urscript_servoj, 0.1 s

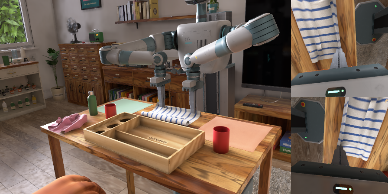R joints 84 26 -97 132 -100 87 16, 405 -101 29, -1 0 -100, 100 0 -1, 2. L joints 99 33 -116 135 79 -68 13, 408 99 30, -1 0 -100, -100 0 1, 2. Torso joints 605. Base. Camera 1449 682 460, -73 -63 -28, -64 77 -6
servoj([1.4730, 0.4579, -1.7003, 2.2978, -1.7376, 1.5255, 0.2795]) # right
rq_move(251) # right
servoj([1.7215, 0.5727, -2.0244, 2.3635, 1.3858, -1.1863, 0.2233]) # left
rq_move(251) # left
set_torso([0.605])
set_base([0.000, 0.000, 0.0000])

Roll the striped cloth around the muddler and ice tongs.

servoj([1.5130, 0.4657, -1.6598, 2.2487, -1.6340, 1.5303, 0.2145]) # right
rq_move(249) # right
servoj([1.7641, 0.5887, -1.9878, 2.3164, 1.5159, -1.1968, 0.1237]) # left
rq_move(249) # left
set_base([0.000, 0.000, 0.0005])
